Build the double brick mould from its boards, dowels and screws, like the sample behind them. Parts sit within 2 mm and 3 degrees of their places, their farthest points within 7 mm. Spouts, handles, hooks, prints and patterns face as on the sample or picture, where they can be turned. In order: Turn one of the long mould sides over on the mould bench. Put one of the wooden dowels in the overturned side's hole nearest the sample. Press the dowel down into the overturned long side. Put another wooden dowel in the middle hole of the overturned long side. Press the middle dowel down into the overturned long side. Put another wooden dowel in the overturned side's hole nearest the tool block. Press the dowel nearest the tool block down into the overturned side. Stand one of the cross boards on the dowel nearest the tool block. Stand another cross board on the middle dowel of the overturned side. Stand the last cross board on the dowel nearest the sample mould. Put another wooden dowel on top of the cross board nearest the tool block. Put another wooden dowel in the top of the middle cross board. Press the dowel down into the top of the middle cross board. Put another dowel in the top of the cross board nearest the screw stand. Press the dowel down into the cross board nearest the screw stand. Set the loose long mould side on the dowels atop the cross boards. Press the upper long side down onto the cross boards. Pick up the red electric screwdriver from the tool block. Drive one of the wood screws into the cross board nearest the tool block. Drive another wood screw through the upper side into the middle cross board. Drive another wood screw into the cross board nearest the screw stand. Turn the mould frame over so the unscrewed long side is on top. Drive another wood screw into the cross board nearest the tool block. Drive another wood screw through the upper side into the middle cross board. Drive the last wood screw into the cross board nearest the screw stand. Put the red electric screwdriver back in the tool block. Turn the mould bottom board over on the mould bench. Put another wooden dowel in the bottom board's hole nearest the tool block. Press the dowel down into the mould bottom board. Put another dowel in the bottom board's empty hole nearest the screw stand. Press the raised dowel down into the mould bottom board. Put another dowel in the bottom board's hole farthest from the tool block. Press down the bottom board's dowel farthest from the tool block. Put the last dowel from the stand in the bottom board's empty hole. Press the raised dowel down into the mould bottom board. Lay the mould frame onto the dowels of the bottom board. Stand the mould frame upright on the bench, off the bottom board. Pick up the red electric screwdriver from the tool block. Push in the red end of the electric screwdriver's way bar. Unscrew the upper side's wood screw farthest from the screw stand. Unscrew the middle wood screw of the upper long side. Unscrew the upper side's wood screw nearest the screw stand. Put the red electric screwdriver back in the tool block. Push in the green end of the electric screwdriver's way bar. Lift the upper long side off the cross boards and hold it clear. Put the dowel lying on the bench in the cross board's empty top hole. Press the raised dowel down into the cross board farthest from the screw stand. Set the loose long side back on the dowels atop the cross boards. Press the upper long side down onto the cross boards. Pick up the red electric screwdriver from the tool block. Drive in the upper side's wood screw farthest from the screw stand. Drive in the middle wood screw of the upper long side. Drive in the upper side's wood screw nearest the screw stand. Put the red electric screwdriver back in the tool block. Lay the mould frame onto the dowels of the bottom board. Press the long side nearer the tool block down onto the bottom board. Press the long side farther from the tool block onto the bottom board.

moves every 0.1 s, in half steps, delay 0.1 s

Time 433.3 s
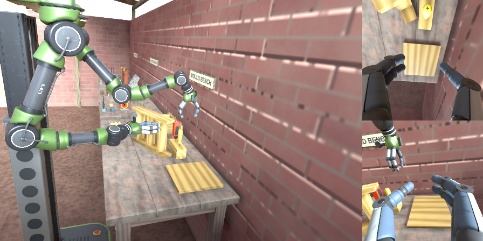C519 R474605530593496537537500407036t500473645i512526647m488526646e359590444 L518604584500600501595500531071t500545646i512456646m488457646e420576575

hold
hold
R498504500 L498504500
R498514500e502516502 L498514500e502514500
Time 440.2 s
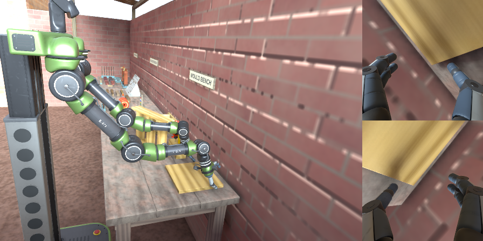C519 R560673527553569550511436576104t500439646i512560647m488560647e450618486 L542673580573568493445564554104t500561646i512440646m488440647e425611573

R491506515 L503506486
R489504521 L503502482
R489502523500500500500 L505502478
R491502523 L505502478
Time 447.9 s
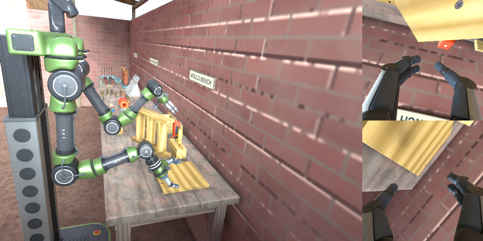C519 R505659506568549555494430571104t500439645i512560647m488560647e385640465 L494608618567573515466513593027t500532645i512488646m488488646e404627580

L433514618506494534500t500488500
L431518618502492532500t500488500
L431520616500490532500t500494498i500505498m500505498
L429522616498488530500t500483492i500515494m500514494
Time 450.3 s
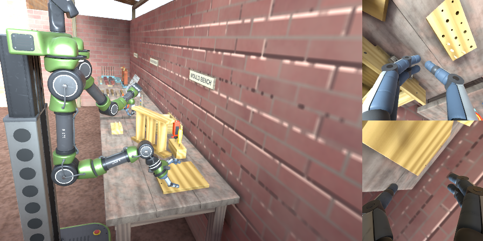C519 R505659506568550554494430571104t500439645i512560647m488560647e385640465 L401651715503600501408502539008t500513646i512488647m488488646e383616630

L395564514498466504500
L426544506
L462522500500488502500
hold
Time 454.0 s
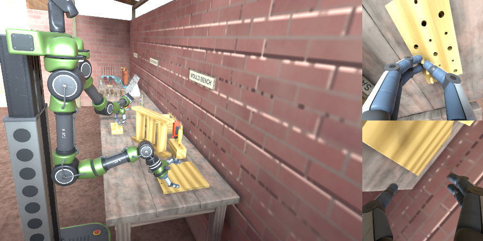C519 R505659506568550554494430571104t500439645i512560647m488560647e385640465 L382674718500600500402500519001t500509646i512491647m488493646e375616632

hold
hold
L500482498
L500464498
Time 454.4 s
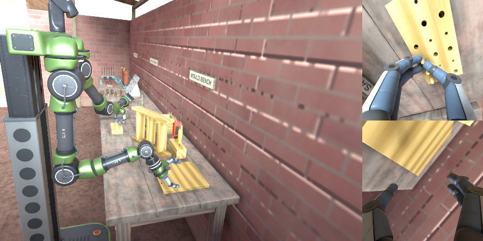C519 R505659506568550554494430571104t500439645i512560647m488560647e385640465 L382674718500600500402500519001t500509646i512490647m488492646e375616632

L502438506
L505420516
L510400533500502500500
L515390549
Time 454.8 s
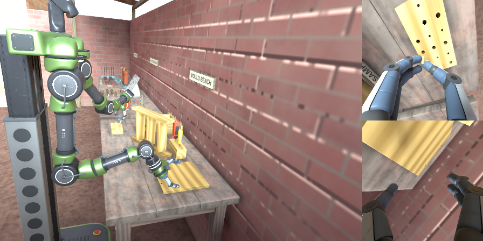C519 R505659506568550554494430571104t500439645i512560647m488560647e385640465 L383664720500600500402500519001t500509646i512490647m488492646e375615633

L517382559
L518380561
L518378561
L517384559
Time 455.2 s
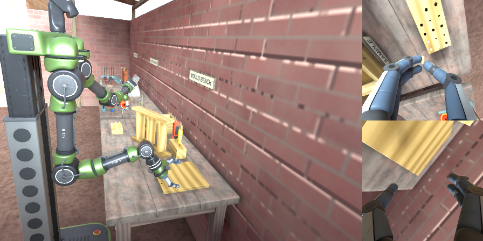C519 R505659506568550554494430571104t500439645i512560647m488560647e385640465 L386644731500600500402500520001t500509646i512490647m488492646e378603643

L512416539
L505456518
hold
hold
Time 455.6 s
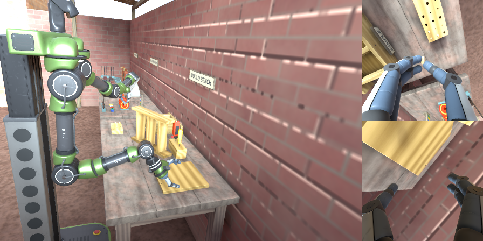C519 R505659506568550554494430571104t500439645i512560647m488560647e385640465 L388631737500600500402500520001t500509646i512490647m488492646e381590652

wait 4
L498498496
hold
hold
B500500499
B500500491
B500500476
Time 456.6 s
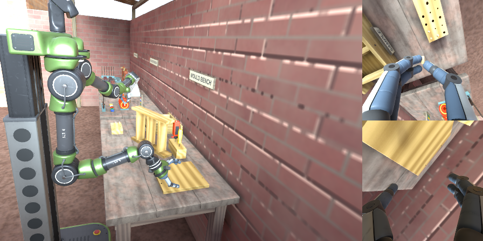C519 R505659505568550554495430571104t500439645i512560647m488560647e385640465 L388631737500600500402500520001t500509646i512490647m488492646e382590652

B501500460
B501500447
B501500437
B501499432
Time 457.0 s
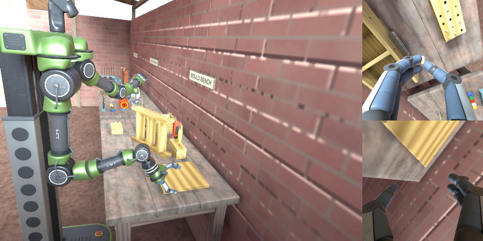C519 R503659490573550547502430571104t500439645i512560647m488560647e380640463 L412631733500600500405500530001t500509646i512490647m488492646e396590648

B501499432
B500500437
B500500446
B501500459
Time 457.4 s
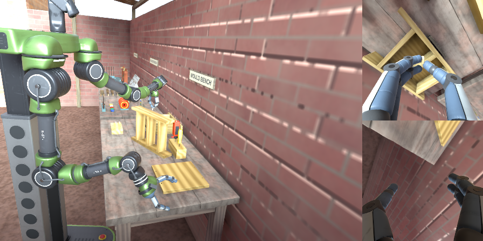C519 R496659460581550531516430569104t500439645i512560647m488560647e370640459 L455631717500600500413500549001t500509646i512490647m488492646e422590638

B501500475
B500500490
hold
hold
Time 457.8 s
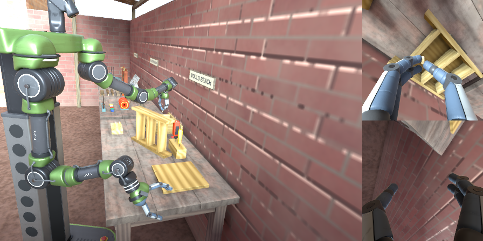C519 R491659449583550524522430568104t500439645i512560647m488560647e365640458 L472631708500600500417500556001t500509646i512490647m488492646e433590632

hold
hold
hold
hold
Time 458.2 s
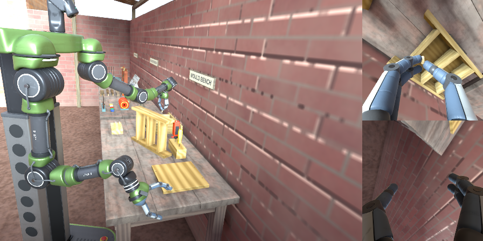C519 R491659449583550524522430568104t500439645i512560647m488560647e365640458 L472631708500600500417500556001t500509646i512490647m488492646e433590632

L498498498
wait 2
L528500464500508500500
L558504430500514500500
L581508405500520500500
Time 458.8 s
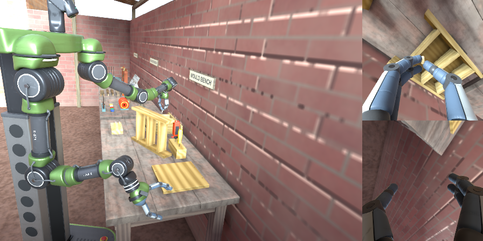C519 R491659449583550524522430568104t500439645i512560647m488560647e365640458 L473631707500600500418500557001t500509646i512490647m488492646e433590631

L584510399500522500500
L582512395500522500500
L578512395500522500500
L576514393500522500500
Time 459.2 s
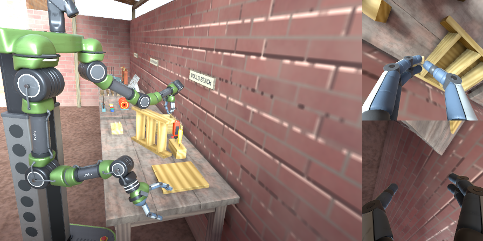C519 R492659449583550524522430568104t500439645i512560647m488560647e365640458 L488633690500600500425500567001t500509646i512490647m488492646e439596621

L574514394500522500500
L574516390500522500500
L570518390500522500500
L568520388500522500500
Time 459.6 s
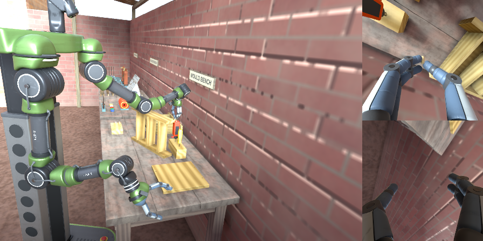C519 R491659449583550524522430568104t500439645i512560647m488560647e365640458 L501636672500600501435499576001t500509646i512490647m488492646e443601610

L564520388498524498500
L561522384498524498500
L557522382498524498500
L555524383500524500500
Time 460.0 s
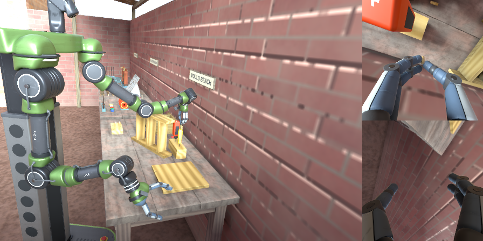C519 R491659449583550524522430568104t500439645i512560647m488560647e365640458 L513640652500600500446500584001t500509646i512490647m488492646e447604600

L553526383500524500500
L549528381500524500500
L545528379500524500500
L541530379500524500500
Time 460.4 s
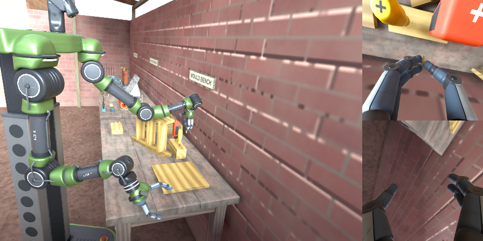C519 R491659449583550524522430568104t500439645i512560647m488560647e365640458 L523645632500600500459500591001t500509646i512490647m488492646e449606589

L537532378500526498500
L533536378500526498500
L529538376498526498500
L525540376498526500500
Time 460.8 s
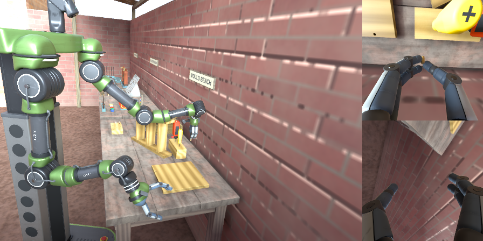C519 R491659449583550524522430568104t500439645i512560647m488560647e365640458 L530651611500600501474499596001t500509646i512490647m488492646e450608579

L521542377498528500500
L513546377500528500500
L509548379500528500500
L501548386500526498500
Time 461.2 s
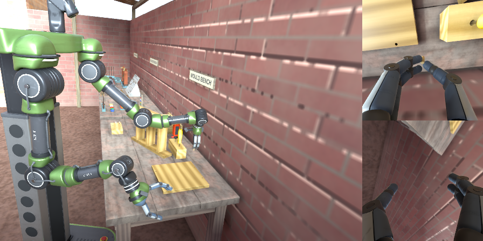C519 R491659449583550524522430568104t500439645i512560647m488560647e365640458 L534660586500600500492500600001t500509646i512490647m488492646e449610566

L498550398498524498500
L496554428498518498500
L496556458500512500500
L497542484
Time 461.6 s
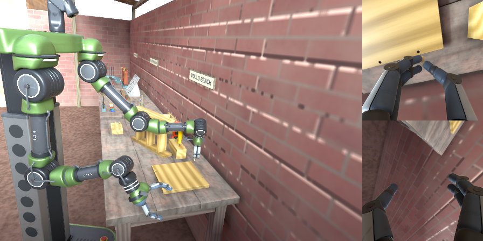C519 R491659449583550524522430568104t500439645i512560647m488560647e365640458 L535668571500600500504500600001t500509646i512490647m488492646e447612561

L498522494
hold
hold
hold
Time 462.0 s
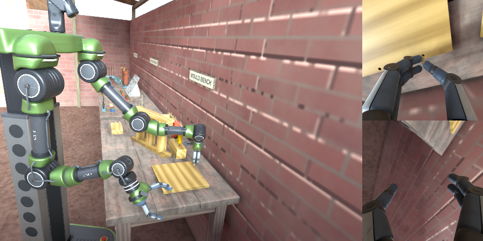C519 R491659449583550524522430568104t500439645i512560647m488560647e365640458 L535673569500600500507500600001t500509646i512490647m488492646e447612560

hold
hold
L498498502
L500498504
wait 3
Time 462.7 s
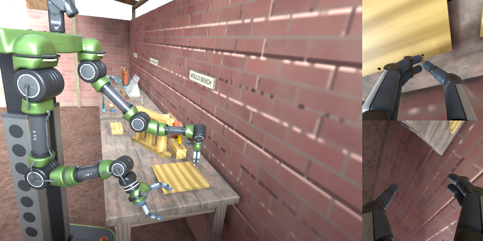C519 R491659449583550524522430568104t500439645i512560647m488560647e365640458 L535673569500600500507500600001t500509646i512490647m488492646e448611560

L496502500
L496506500
L496508500
L496508500
L498508500
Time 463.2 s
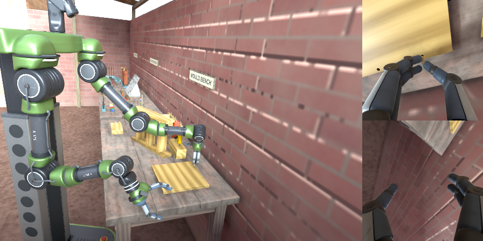C519 R491659449583550524522430568104t500439645i512560647m488560647e365640458 L535674569500600500507500600001t500509646i512490647m488492646e447612560

L498510500
L498510500
L498508500
L496506500i500503499
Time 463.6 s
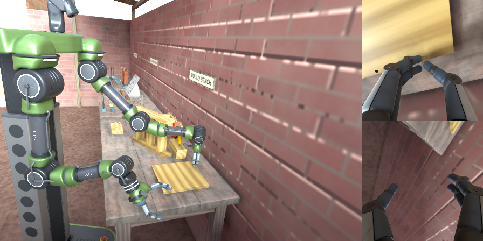C519 R491659449583550524522430568104t500439645i512560647m488560647e365640458 L535676569500600500507500600001t500509646i512491647m488492646e448611560

hold
hold
hold
L498500498i500502500
L498498498t500499500i500501500
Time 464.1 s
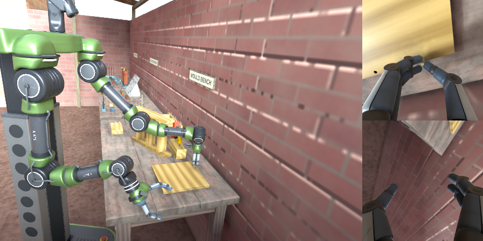C519 R491659449583550524522430568104t500439645i512560647m488560647e365640458 L534677569500600500507500600001t500509646i512491647m488492646e448611560

L498480498t500501500i500499500m500499500
L496464498t500502500i500497500m500497500
L491460486498500500500t500503500i500496500
L487468477i500497500m500497500
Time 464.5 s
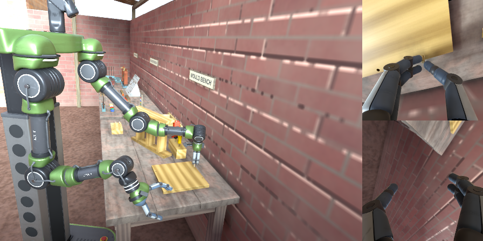C519 R491659449583550524522430568104t500439645i512560647m488560647e365640458 L534674569500600500507500600004t500511646i512490647m488491646e447612560

L489482479t500502500
L493490488
Lm500499500
hold
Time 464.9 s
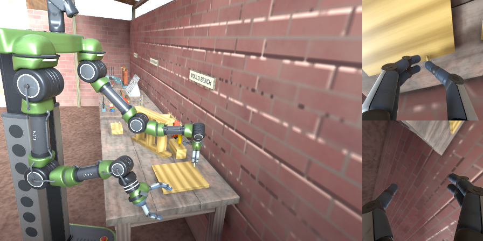C519 R491659449583550524522430568104t500439645i512560647m488560647e365640458 L533671566500600500507500600008t500513646i512488647m488489646e446613559

hold
L498504500500500498500
L500512502
L498518502
L500518502
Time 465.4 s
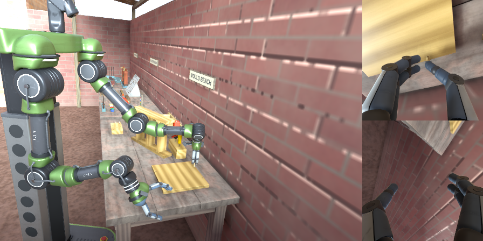C519 R491659449583550524522430568104t500439645i512560647m488560647e365640458 L533672566500600500507500600009t500513646i512488647m488488646e446613559

L498518500
L498522500
L498524498
L498528498500500500500
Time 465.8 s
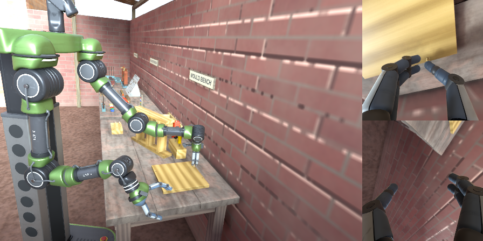C519 R491659449583549524522430568104t500439645i512560647m488560647e365639458 L533674566501600500507500600008t500512645i512488647m488488646e446613559

L498530498
L498532498
hold
Lt500504502
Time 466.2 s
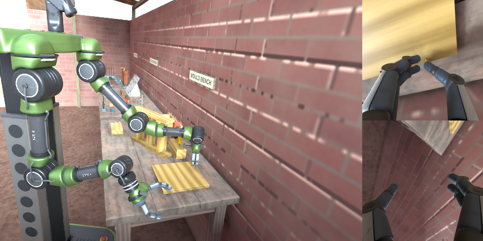C519 R491659449584549524522430568104t500439645i512560647m488560647e365639458 L533675567501600501506499600006t500511644i512488647m488488646e447612559

L498518496t500504503
L498502496t500505504
L498482496t500505504
L498464498
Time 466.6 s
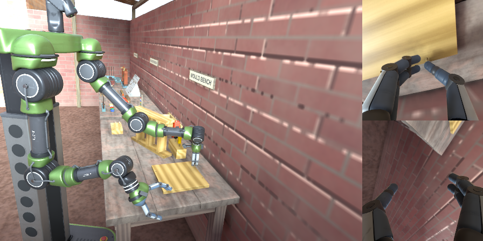C519 R491660449583550524522430568104t500439645i512560647m488560647e365640458 L533675566500600501506499600008t500513646i512488647m488488646e446613559

L498464500t500503502
L494472500t500499499
Lt500498498
L496496500
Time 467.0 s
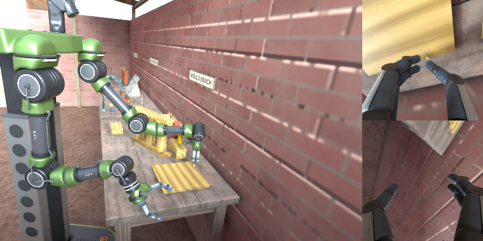C519 R491659449583550524522430568104t500439645i512560647m488560647e365640458 L533670566501600500507500600010t500515647i512488647m488488646e446613559

hold
hold
hold
L506466530500494500500
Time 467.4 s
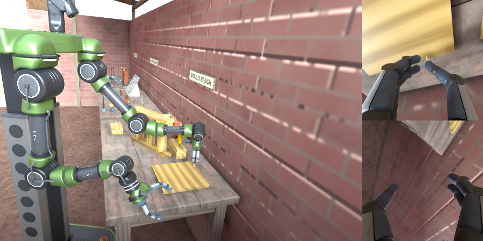C519 R491659449583550524522430568104t500439645i512560647m488560647e365640458 L533670566501600500507500600009t500514645i512488647m488488646e446613559

L512436563500486500500
L518418595500478500500
L515422611500476500500
L507430620500474500500
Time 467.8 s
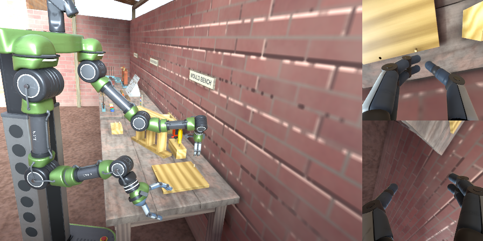C519 R491659449583549524522430568104t500439645i512560647m488560647e365640458 L535661577501600500498500600009t500514645i512487647m488488646e448611562

L499434624500474500500
L489438627500472500500
L481442627500472500500
L473448626500472500500
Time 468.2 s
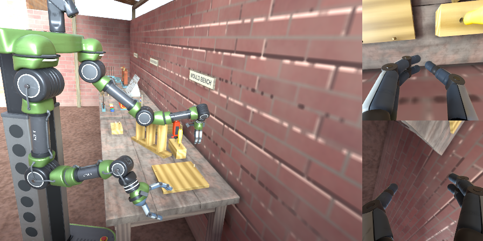C519 R491659449583550524522430568104t500439645i512560647m488560647e365640458 L535649599501600500482501598009t500514645i512487647m488488646e453606572

L465452626500474500500
L457458625500474500500
L449460625500474500500
L441466622502474500500
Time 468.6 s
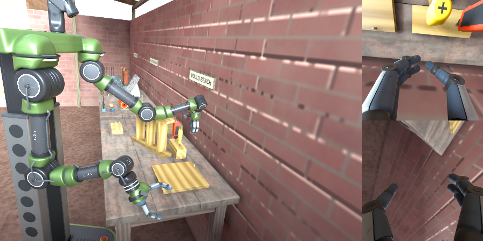C519 R491659449583550524522430568104t500439645i512560647m488560647e365640458 L530641621501600499466501594009t500514645i512487647m488488646e453603583

L435472620502474500500
L427476616500474500500
L423480615500476502500
L416484611500476502500
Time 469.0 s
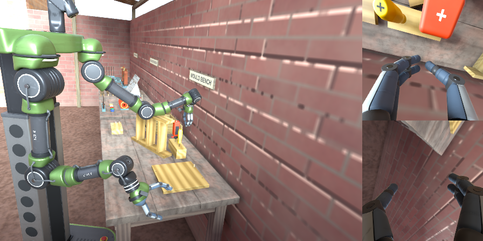C519 R491659449583550524522430568104t500439645i512560647m488560647e365640458 L519637642501600499452501588009t500514645i512487647m488488646e450604594

L412488607502476502500
L406492602502476500500
L404494600500476500500
L397500596500476500500
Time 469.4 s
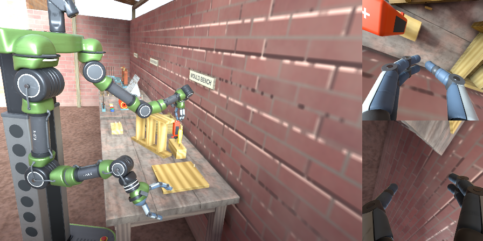C519 R491659449583550524522430568104t500439645i512560647m488560647e365640458 L503635661501600500440501580009t500514645i512487647m488488646e444605603

L395502592500476500500
L393506588500478500500
L391506585500478500500
L387510581500478500500
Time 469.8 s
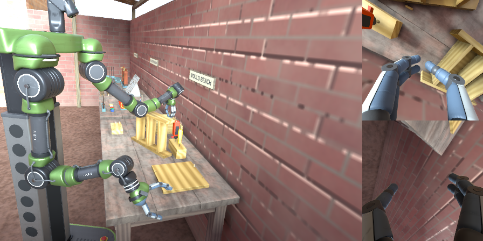C519 R491659449583550524522430568104t500439645i512560647m488560647e365640458 L485636678501600499429501570009t500514645i512487647m488488646e436607612

L384514577502478502500
L382516575502480502500
L382518571502480502500
L380520567500480500500
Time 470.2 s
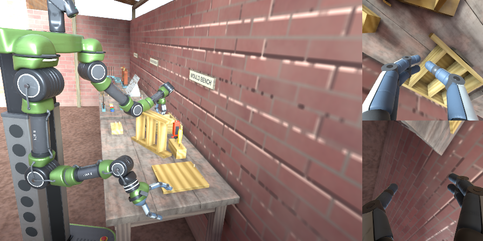C519 R491659449583550524522430568104t500439645i512560647m488560647e365640458 L463639693500600500420501560009t500514645i512487647m488488646e424610620

L379524563500480500500
L377526561500480500500
L375528559502480500500
L375530555500480500500
